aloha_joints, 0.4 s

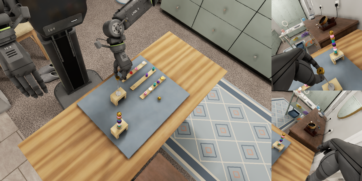R joints -22 135 49 104 108 -69 47, 499 -218 447, 0 0 -100, 100 0 0, 81, tips 13 -10 103, 18 89 104, 3 90 105, -11 90 102, -24 88 86. L joints 108 40 -107 123 58 -66 108, 500 57 225, 5 -30 -95, -99 -15 0, 7, tips 12 -25 105, 13 -53 105, 5 -37 56, -8 -35 51, -18 -34 45. Torso joints 753. Base. Camera 873 -192 892, -36 35 -87, 61 79 7
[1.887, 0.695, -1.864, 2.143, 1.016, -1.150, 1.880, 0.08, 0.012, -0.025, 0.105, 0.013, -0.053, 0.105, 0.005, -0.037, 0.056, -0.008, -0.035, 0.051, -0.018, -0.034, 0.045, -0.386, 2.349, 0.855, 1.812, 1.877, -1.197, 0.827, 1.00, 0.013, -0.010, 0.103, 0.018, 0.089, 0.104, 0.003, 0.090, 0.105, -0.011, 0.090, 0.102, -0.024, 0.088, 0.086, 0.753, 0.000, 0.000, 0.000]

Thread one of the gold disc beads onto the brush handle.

[1.780, 0.678, -1.934, 2.134, 0.846, -1.109, 1.960, 0.00, 0.013, -0.030, 0.103, 0.014, -0.048, 0.104, 0.005, -0.037, 0.056, -0.008, -0.035, 0.051, -0.018, -0.034, 0.045, -0.386, 2.350, 0.856, 1.810, 1.879, -1.198, 0.825, 1.00, 0.013, -0.010, 0.103, 0.018, 0.089, 0.104, 0.003, 0.090, 0.105, -0.011, 0.090, 0.102, -0.024, 0.088, 0.086, 0.752, 0.000, 0.000, 0.000]
